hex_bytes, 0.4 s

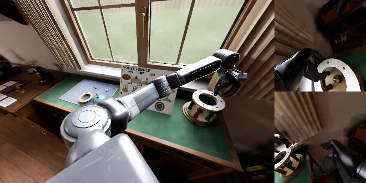R 603 385 115, -47 60 65, 83 4 56, 96, tips 15 -12 123, 21 106 124, 4 106 125, -13 107 122, -28 104 102. L 457 390 370, -8 100 0, -100 -8 3, 43, tips 15 -17 125, 24 -76 125, 6 -76 125, -10 -40 66, -21 -39 59. Base. Head 54 41. Camera 582, -4 68 73, 100 5 0

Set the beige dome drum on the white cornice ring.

8047FE803800800800000800800800800800800800800800800800800800800800815C127A782A7FE73E8C6800800800800800800800800800800800800800800800800800800800800
